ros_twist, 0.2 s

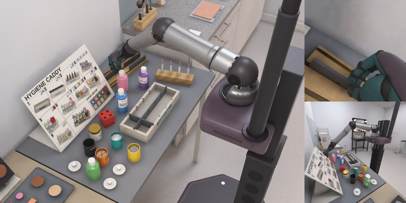R 753 -186 42, 3 0 -100, 98 -19 3, 2, tips 15 39 124, 24 56 125, 7 56 125, -10 40 64, -22 39 57. Base. Camera -170 1067 1357, 35 -61 -71, -87 -49 0

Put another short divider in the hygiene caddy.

twist: {linear: {x: 0.001, y: -0.001, z: 0.050}, angular: {x: 0.00, y: 0.00, z: 0.00}}
gripper: {position: 0.000}
thumb: {thumb_x: 0.003, thumb_y: 0.006, thumb_z: -0.004}
index: {index_x: -0.003, index_y: -0.009, index_z: -0.004}
middle: {middle_x: -0.002, middle_y: -0.009, middle_z: -0.002}
ring: {ring_x: 0.000, ring_y: 0.000, ring_z: -0.009}
little: {little_x: 0.000, little_y: 0.000, little_z: 0.000}
cmd_vel: {linear: {x: 0.000, y: 0.000}, angular: {z: 0.00}}
